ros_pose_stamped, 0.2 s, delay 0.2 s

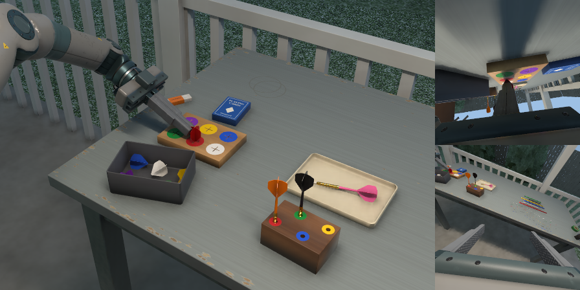R 638 -34 228, 41 70 -58, 90 -40 15, 128. L 355 822 51, 76 -46 -46, 53 85 2, 0. Camera 446 -143 741, -2 79 -61, 100 2 0
right_pose: {position: {x: 0.6379, y: -0.0341, z: 0.2284}, orientation: {x: -0.726, y: -0.512, z: -0.418, w: 0.190}}
right_gripper: {position: 0.1280}
left_pose: {position: {x: 0.3554, y: 0.8223, z: 0.0505}, orientation: {x: 0.239, y: 0.821, z: -0.134, w: 0.501}}
left_gripper: {position: 0.0000}

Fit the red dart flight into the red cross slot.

right_pose: {position: {x: 0.6378, y: -0.0340, z: 0.2284}, orientation: {x: -0.725, y: -0.512, z: -0.419, w: 0.190}}
left_pose: {position: {x: 0.3560, y: 0.8219, z: 0.0424}, orientation: {x: 0.242, y: 0.820, z: -0.136, w: 0.500}}
